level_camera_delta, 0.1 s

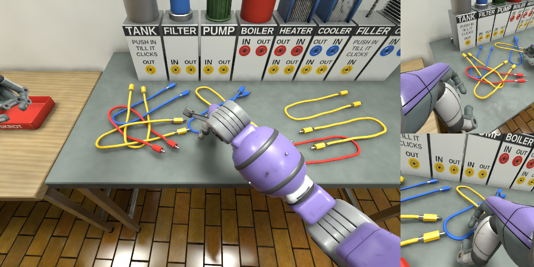R 10 469 386, -35 93 12, 33 0 94, 16, tips 17 25 106, 17 68 108, 6 43 74, -10 40 66. L -398 305 283, 42 87 -26, -18 -20 -96, 15, tips 17 -26 106, 17 -68 108, 6 -43 75, -10 -40 66. Base. Head 0 52. Camera 502, 0 79 61, 100 0 0

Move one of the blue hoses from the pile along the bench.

R487510505500497500499t500500500i500500500m500500500r500500500 L500500500500500500500t500499500i500500500m500500500r500500500 B500500500 E500500
